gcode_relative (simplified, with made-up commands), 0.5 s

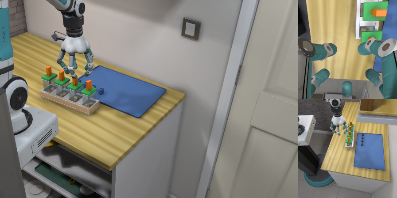R 441 -13 235, -1 -5 -100, 50 -87 4, 63, tips 0 -40 146, 38 -13 146, 24 32 146, -23 32 147, -38 -12 146. Base. Camera -540 -639 894, 79 26 -56, 36 -93 8

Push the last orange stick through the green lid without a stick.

M2
